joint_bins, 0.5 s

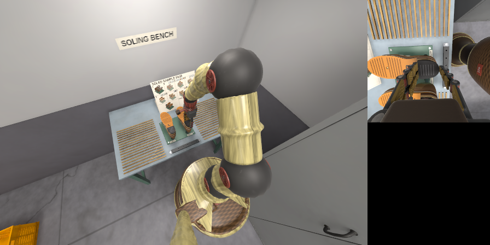R joints 10 -1 40 108 0 34 81, 459 -73 187, 0 0 -100, -100 1 0, 58. Torso joints 287. Base. Camera 38 162 956, 48 -22 -85, -41 -91 0

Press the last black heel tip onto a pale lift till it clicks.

129 129 128 127 128 128 127 96 128 128 128 128
